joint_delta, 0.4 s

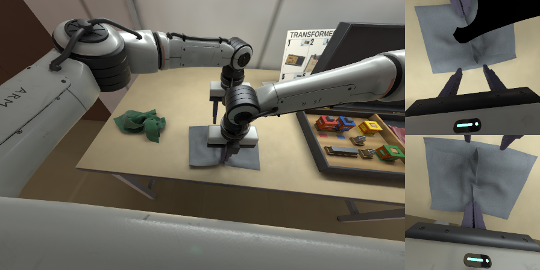R joints 101 21 -111 115 -91 71 -91, 367 -50 824, 5 0 -100, 8 -100 0, 2. L joints 96 -4 -107 58 105 -79 -118, 523 -44 846, 0 0 -100, -4 100 0, 64. Torso joints 308. Base. Head 6 54. Camera 142 7 1267, 58 6 -81, 10 -100 0

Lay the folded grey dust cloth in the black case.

R500500500500500500500498 L475489492475490514546493 B500500500
